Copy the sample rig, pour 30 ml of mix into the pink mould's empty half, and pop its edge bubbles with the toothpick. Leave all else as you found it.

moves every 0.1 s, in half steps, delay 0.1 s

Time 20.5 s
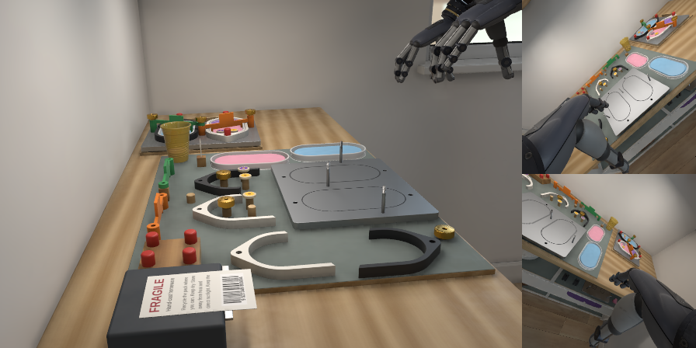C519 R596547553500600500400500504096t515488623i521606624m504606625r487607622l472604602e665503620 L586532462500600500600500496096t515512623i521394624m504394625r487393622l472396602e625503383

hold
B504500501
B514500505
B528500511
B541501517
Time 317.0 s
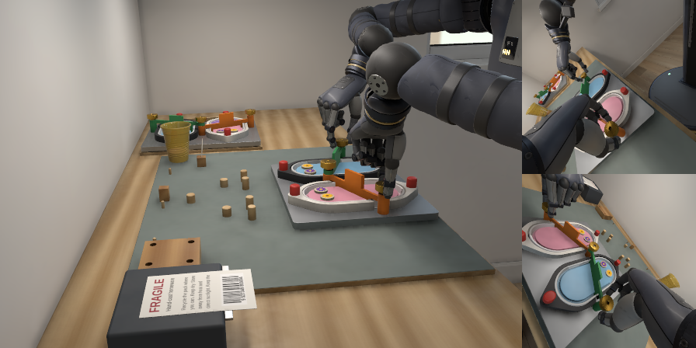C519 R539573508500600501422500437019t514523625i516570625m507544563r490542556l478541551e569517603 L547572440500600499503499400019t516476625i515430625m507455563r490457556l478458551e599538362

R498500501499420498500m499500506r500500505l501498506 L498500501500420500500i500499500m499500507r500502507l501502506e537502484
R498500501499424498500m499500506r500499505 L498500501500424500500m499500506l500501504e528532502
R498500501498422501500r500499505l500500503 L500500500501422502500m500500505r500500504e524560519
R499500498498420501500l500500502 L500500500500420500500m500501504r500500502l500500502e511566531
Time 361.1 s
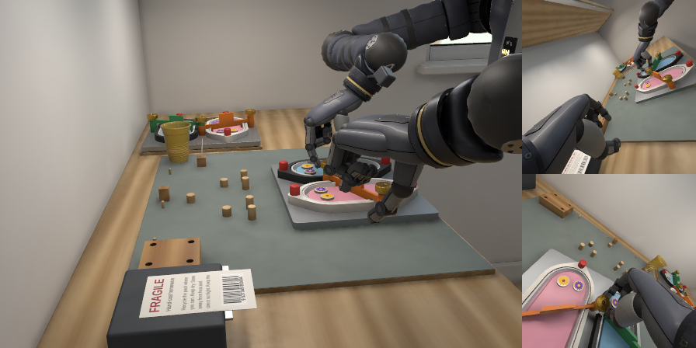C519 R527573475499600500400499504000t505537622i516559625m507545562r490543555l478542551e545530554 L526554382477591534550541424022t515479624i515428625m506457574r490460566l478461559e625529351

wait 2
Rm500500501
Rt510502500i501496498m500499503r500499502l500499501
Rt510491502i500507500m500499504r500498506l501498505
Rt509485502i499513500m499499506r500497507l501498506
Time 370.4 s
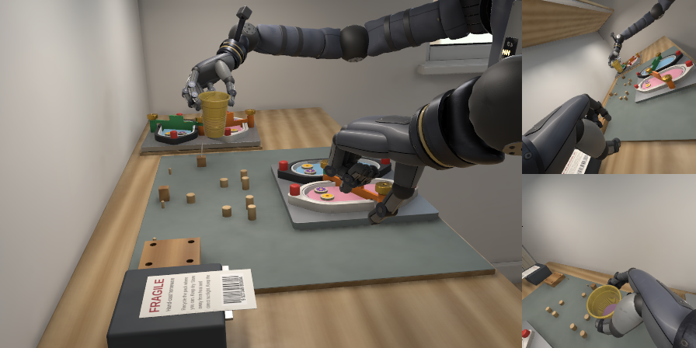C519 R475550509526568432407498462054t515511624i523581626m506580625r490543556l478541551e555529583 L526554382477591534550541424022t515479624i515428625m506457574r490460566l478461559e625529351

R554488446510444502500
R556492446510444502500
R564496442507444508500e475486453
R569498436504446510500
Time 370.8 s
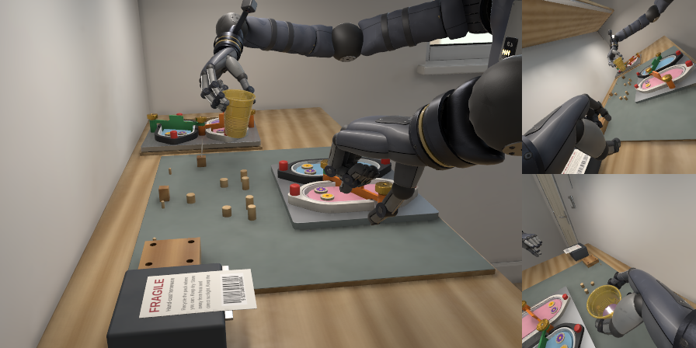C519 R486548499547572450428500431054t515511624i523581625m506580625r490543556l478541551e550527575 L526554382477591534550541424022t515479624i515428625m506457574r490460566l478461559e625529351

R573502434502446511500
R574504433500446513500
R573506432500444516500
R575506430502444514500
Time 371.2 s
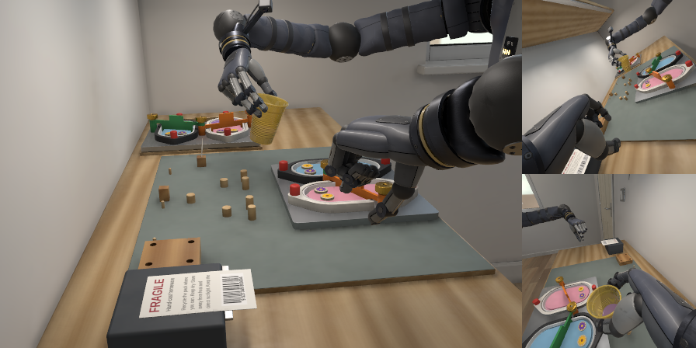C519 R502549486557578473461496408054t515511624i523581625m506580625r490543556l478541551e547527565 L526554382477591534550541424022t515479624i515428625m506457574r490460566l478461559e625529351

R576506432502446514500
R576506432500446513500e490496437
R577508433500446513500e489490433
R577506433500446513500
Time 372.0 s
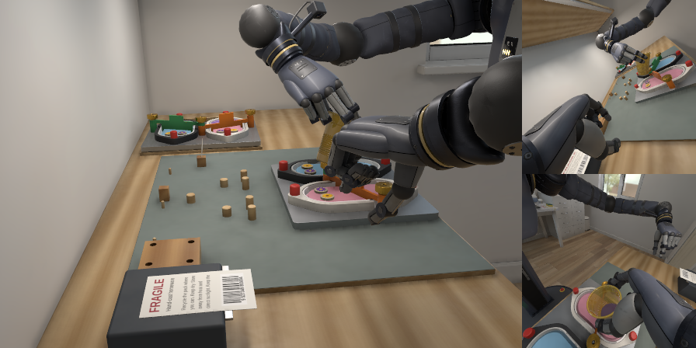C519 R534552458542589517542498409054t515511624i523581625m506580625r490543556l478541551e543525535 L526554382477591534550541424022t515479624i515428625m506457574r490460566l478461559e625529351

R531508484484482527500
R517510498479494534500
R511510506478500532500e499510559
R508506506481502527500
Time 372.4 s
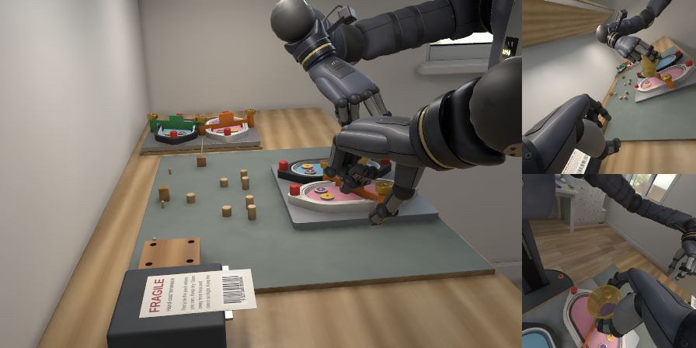C519 R540555453520597514556500417054t515511624i523581625m506580625r490543556l478541551e543526535 L526554382477591534550541424022t515479624i515428625m506457574r490460566l478461559e625529351

R504504505487502516500
hold
R500500500
hold
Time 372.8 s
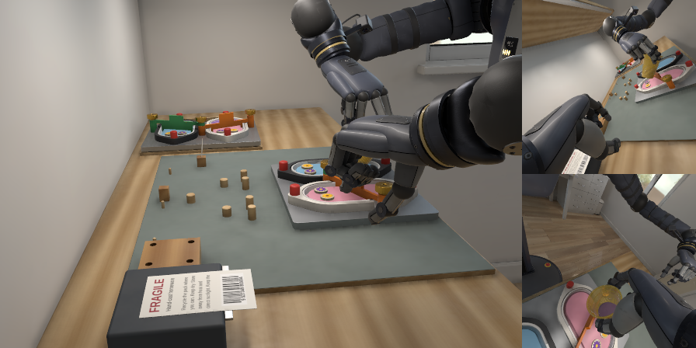C519 R541556454507600504555500417054t515511624i523581625m506580625r490543556l478541551e543528543 L526554382477591534550541424022t515479624i515428625m506457574r490460566l478461559e625529351

hold
R504502502492500509500
R505506503484500522500
R509508508481500527500t502511499i500494499l500501500
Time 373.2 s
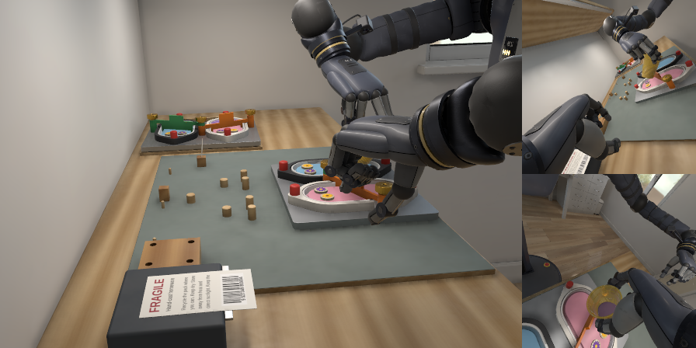C519 R541556454505600502555499417054t515511624i523581625m506580625r490543556l478541551e543528544 L526554382477591534550541424022t515479624i515428625m506457574r490460566l478461559e625529351

R511508509480498528500
R509510508480498528500
R511510506481500527500
R511508506484500524500
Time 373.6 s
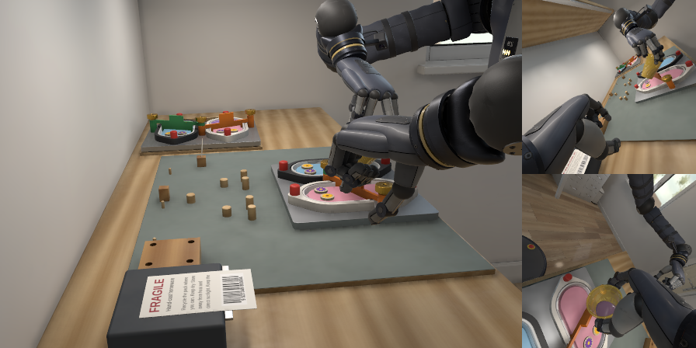C519 R542558455484598488556499417054t516512624i524581625m506580625r490543556l478542551e545532553 L526554382477591534550541424022t515479624i515428625m506457574r490460566l478461559e625529351

R510506505486498520500
R507504505487498519500
R507506505487500516500t499510500
R507504505489500515500
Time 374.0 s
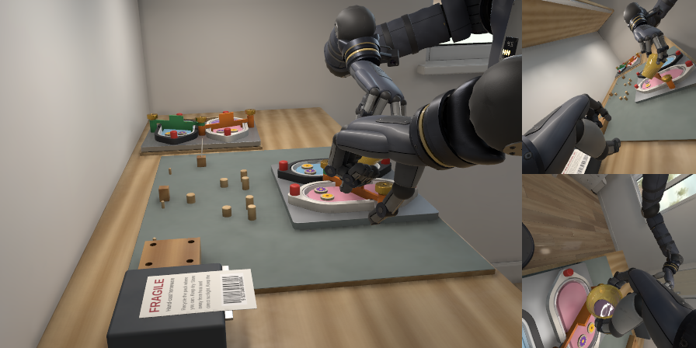C519 R544560455468592477557499418053t516512624i524581625m506580625r490543556l478542551e548535560 L526554382477591534550541424022t515479624i515428625m506457574r490460566l478461559e625529351

R508504506489500515500
R507504505490500516500
R507506505490500516500
R507504505489500515500
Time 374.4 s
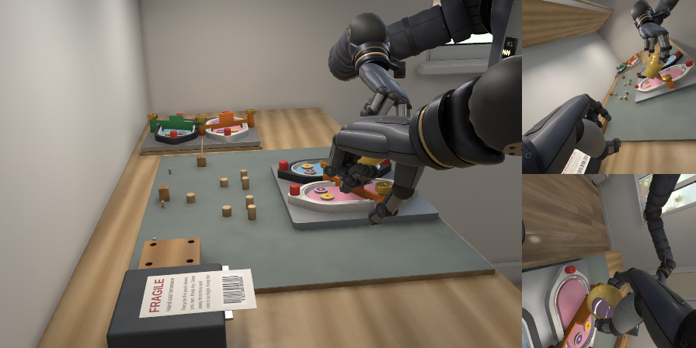C519 R545560456458586470557499418053t515512625i524580625m506579625r490543556l478542551e550538565 L526554382477591534550541424022t515479624i515428625m506457574r490460566l478461559e625529351

R507504505489500515500
R508504506489500515500
R508506506490500516500
R507506505490500516500
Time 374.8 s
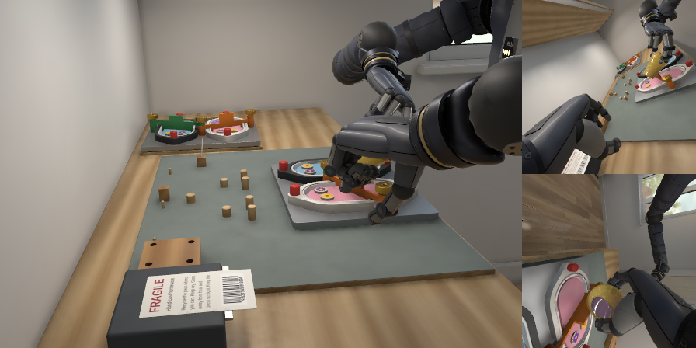C519 R546561457448578464557499418053t515512625i524580625m506579625r490543556l478542551e553542569 L526554382477591534550541424022t515479624i515428625m506457574r490460566l478461559e625529351

R507504505487500516500
R507504505489500515500
R507504505491500513500
hold
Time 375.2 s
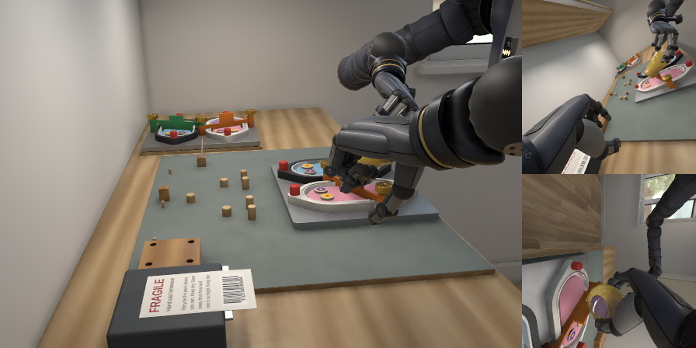C519 R547562457440568458557499418053t515512625i524580625m506579625r490543556l478542551e558546573 L526554382477591534550541424022t515479624i515428625m506457574r490460566l478461559e625529351

R501500502498500504500
hold
R500500500
hold
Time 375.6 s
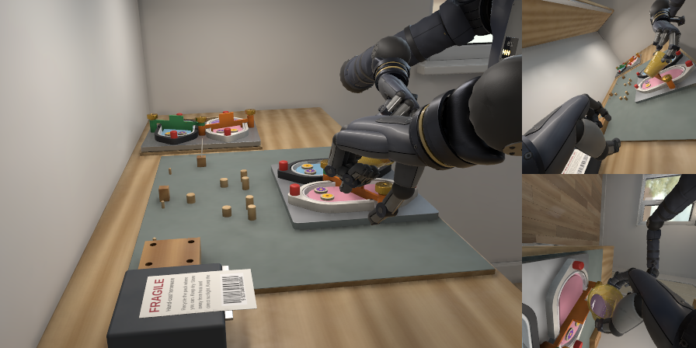C519 R547562458437564456557500418053t515512625i524580625m506579625r490543556l478542551e559548574 L526554382477591534550541424022t515479624i515428625m506457574r490460566l478461559e625529351

hold
R500500500
hold
hold
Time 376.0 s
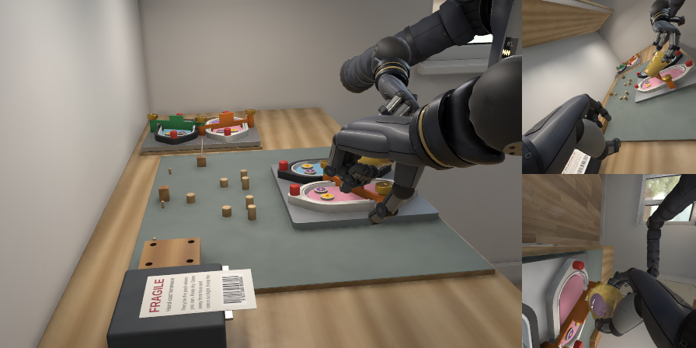C519 R547562458437564456557500418053t515512625i524580625m506579625r490543556l478542551e559548574 L526554382477591534550541424022t515479624i515428625m506457574r490460566l478461559e625529351

hold
hold
hold
hold
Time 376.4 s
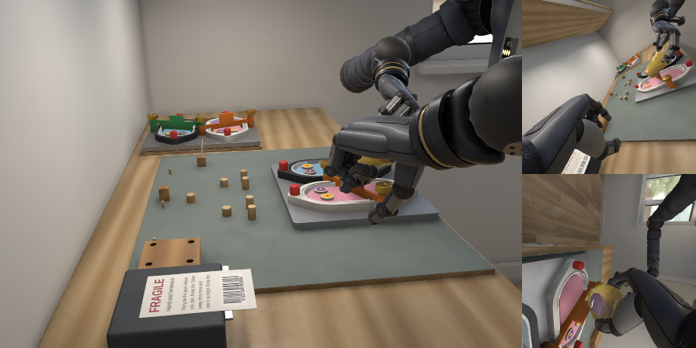C519 R547562458437564456557500418053t515512625i524580625m506579625r490543556l478542551e559548574 L526554382477591534550541424022t515479624i515428625m506457574r490460566l478461559e625529351

hold
hold
hold
hold
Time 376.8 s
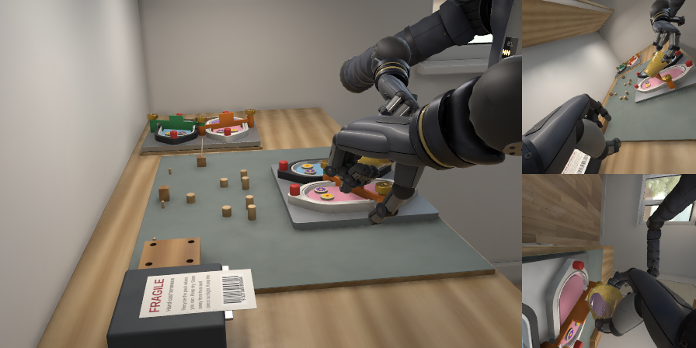C519 R547562458437564456557500418053t515512625i524580625m506579625r490543556l478542551e559548574 L526554382477591534550541424022t515479624i515428625m506457574r490460566l478461559e625529351

hold
hold
hold
hold
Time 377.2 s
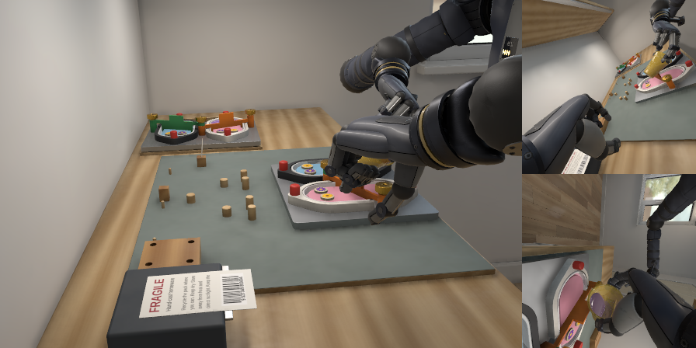C519 R547562458437564456557500418053t515512625i524580625m506579625r490543556l478542551e559548574 L526554382477591534550541424022t515479624i515428625m506457574r490460566l478461559e625529351

R501500502497500503500
R501500502497500505500
R504500502495500507500
R504502502495500507500
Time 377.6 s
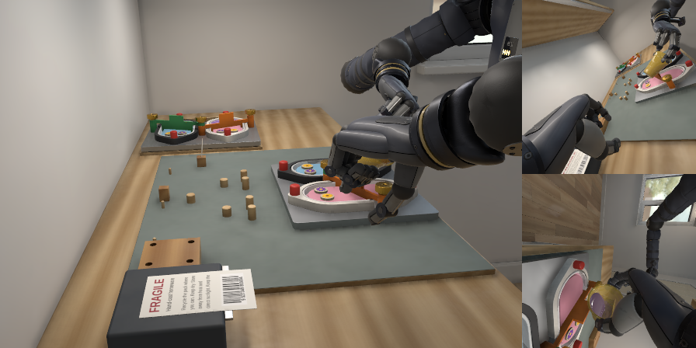C519 R547562458436563456557500418053t515512625i524580625m506579625r490543556l478542551e560548575 L526554382477591534550541424022t515479624i515428625m506457574r490460566l478461559e625529351

R504502502495500507500
R504502502495500507500
R504502502495500507500
R503502503495500507500
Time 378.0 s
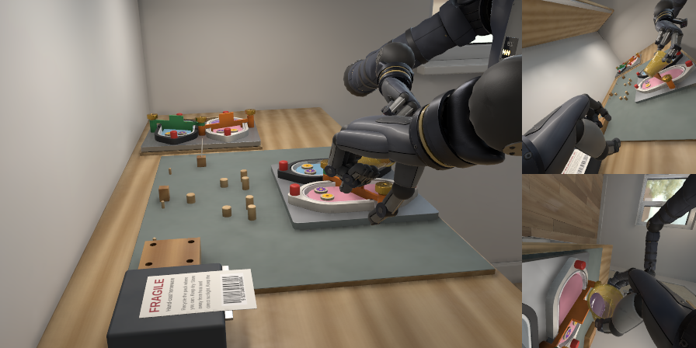C519 R548562458433558454557500418053t515512625i524580625m506579625r490543556l478542551e562551576 L526554382477591534550541424022t515479624i515428625m506457574r490460566l478461559e625529351

R503502503495500507500
R504502505495500507500
R505502503495500507500
R504502502495500507500
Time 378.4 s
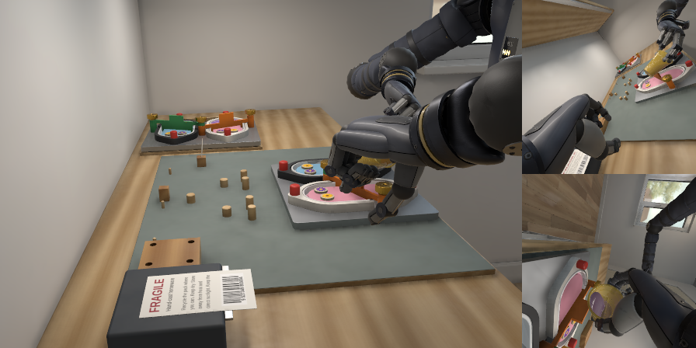C519 R548563458430553452557500418053t515512625i524580625m506579625r490543556l478542551e565553578 L526554382477591534550541424022t515479624i515428625m506457574r490460566l478461559e625529351

R501502502495500507500
R503502503495500507500
R503502503497500505500
R503500503495500507500
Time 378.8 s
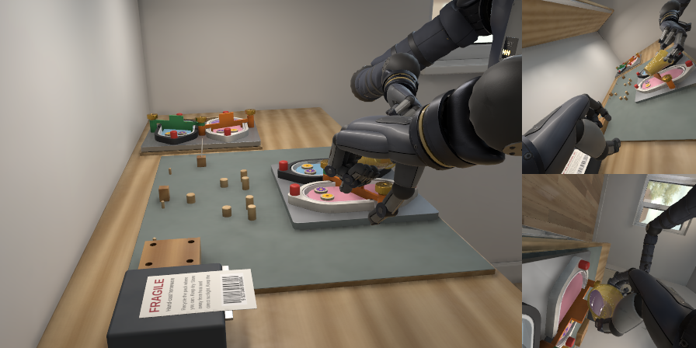C519 R549563459428548450557500418053t515512625i524580625m506579625r490543556l478542551e567555579 L526554382477591534550541424022t515479624i515428625m506457574r490460566l478461559e625529351

R504502502495500507500
R504502502495500507500
R501502502495500507500
R503502503495500507500
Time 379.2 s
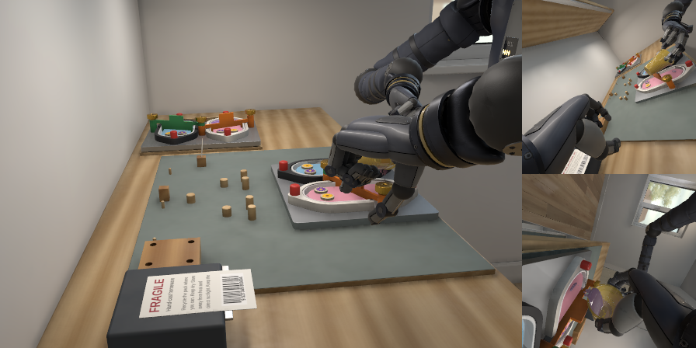C519 R549563459426543449557500418053t515512625i524580625m506579625r490543556l478542551e570557580 L526554382477591534550541424022t515479624i515428625m506457574r490460566l478461559e625529351

R503502503495500507500
R504500502495500507500
R501502502495500507500
R501502502495500507500
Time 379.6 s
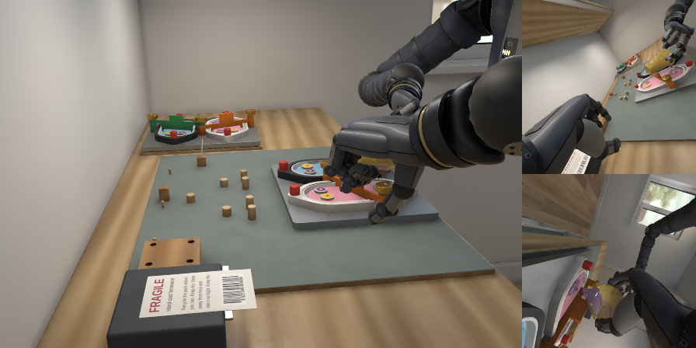C519 R550564460424537447557500418053t515512625i524580625m506579625r490543556l478542551e573559582 L526554382477591534550541424022t515479624i515428625m506457574r490460566l478461559e625529351

R503502503495500507500
R504500502497500505500
R503500500498500504500
R500500500
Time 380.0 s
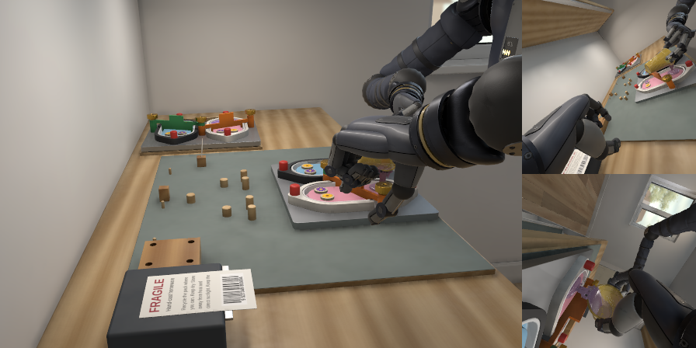C519 R550564460422532446557500418053t515512625i524580625m506579625r490543556l478542551e576561583 L526554382477591534550541424022t515479624i515428625m506457574r490460566l478461559e625529351

hold
hold
hold
hold
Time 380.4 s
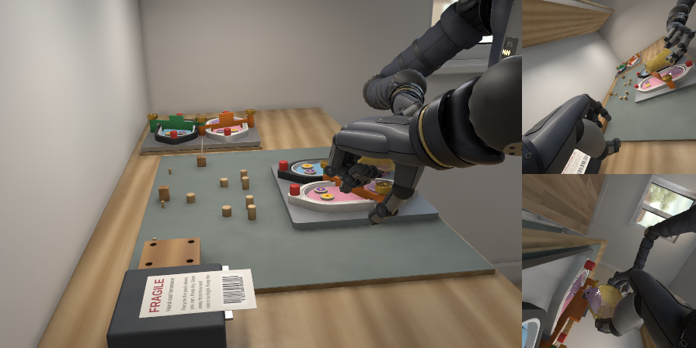C519 R550564460422531446557500418053t515512625i524580625m506579625r490543556l478542551e576561583 L526554382477591534550541424022t515479624i515428625m506457574r490460566l478461559e625529351

hold
hold
hold
hold
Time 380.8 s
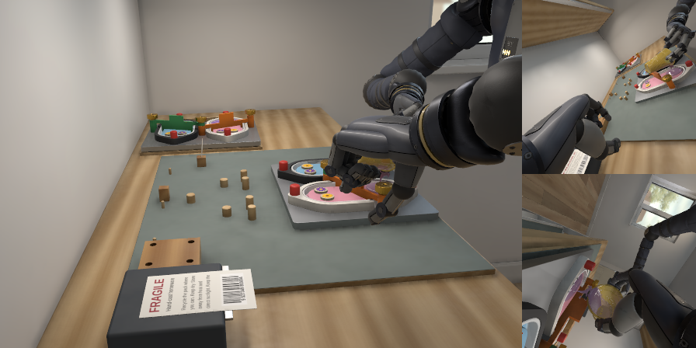C519 R550564460422531446557500418053t515512625i524580625m506579625r490543556l478542551e576561583 L526554382477591534550541424022t515479624i515428625m506457574r490460566l478461559e625529351

hold
hold
hold
hold
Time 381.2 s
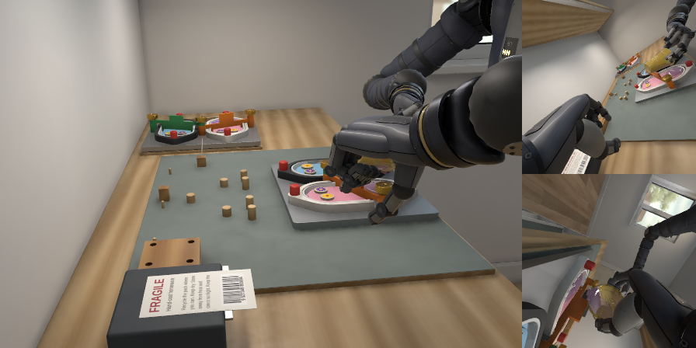C519 R550564460422531446557500418053t515512625i524580625m506579625r490543556l478542551e576561583 L526554382477591534550541424022t515479624i515428625m506457574r490460566l478461559e625529351

hold
hold
hold
hold
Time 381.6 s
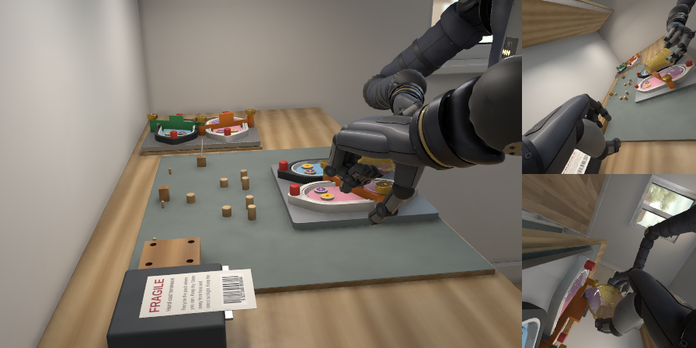C519 R550564460422531446557500418053t515512625i524580625m506579625r490543556l478542551e576561583 L526554382477591534550541424022t515479624i515428625m506457574r490460566l478461559e625529351

hold
hold
hold
hold
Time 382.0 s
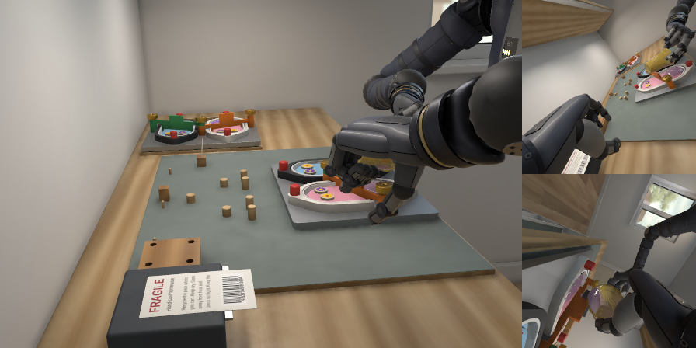C519 R550564460422531446557500418053t515512625i524580625m506579625r490543556l478542551e576561583 L526554382477591534550541424022t515479624i515428625m506457574r490460566l478461559e625529351

hold
hold
hold
hold
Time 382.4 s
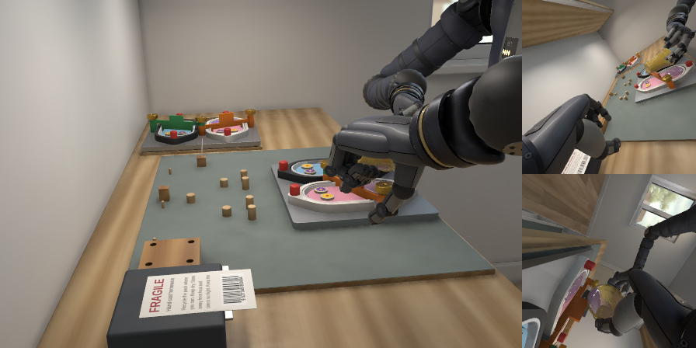C519 R550564460422531446557500418053t515512625i524580625m506579625r490543556l478542551e576561583 L526554382477591534550541424022t515479624i515428625m506457574r490460566l478461559e625529351

hold
hold
hold
hold
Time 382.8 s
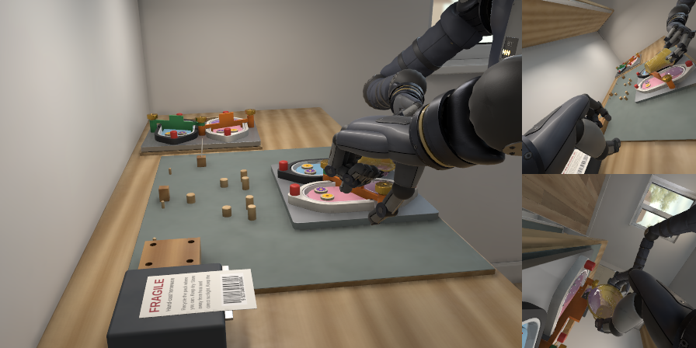C519 R550564460422531446557500418053t515512625i524580625m506579625r490543556l478542551e576561583 L526554382477591534550541424022t515479624i515428625m506457574r490460566l478461559e625529351

hold
hold
hold
hold
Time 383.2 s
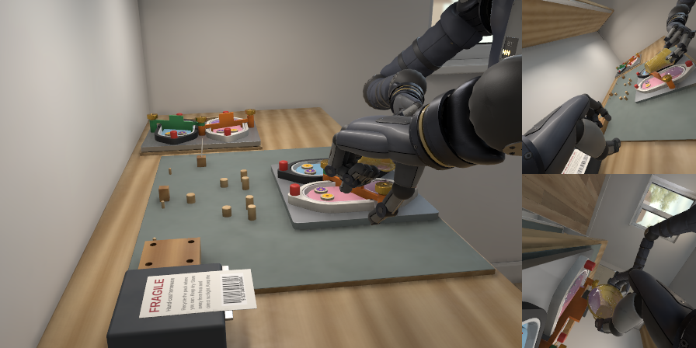C519 R550564460422531446557500418053t515512625i524580625m506579625r490543556l478542551e576561583 L526554382477591534550541424022t515479624i515428625m506457574r490460566l478461559e625529351

hold
hold
hold
hold
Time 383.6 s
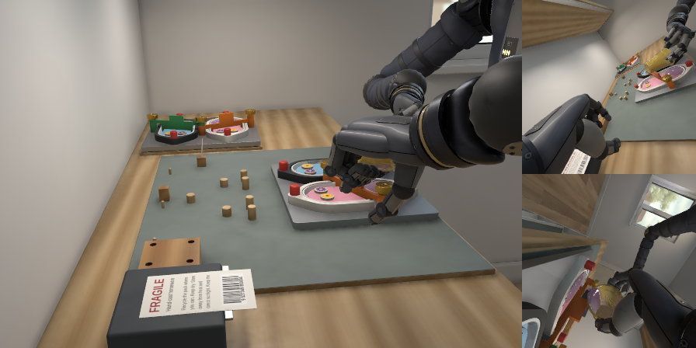C519 R550564460422531446557500418053t515512625i524580625m506579625r490543556l478542551e576561583 L526554382477591534550541424022t515479624i515428625m506457574r490460566l478461559e625529351

hold
hold
hold
hold
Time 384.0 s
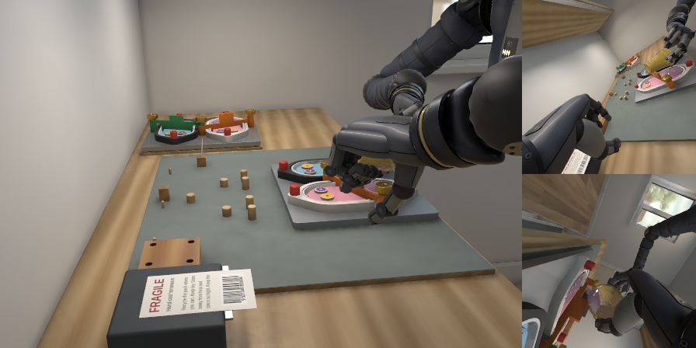C519 R550564460422531446557500418053t515512625i524580625m506579625r490543556l478542551e576561583 L526554382477591534550541424022t515479624i515428625m506457574r490460566l478461559e625529351

hold
hold
hold
hold
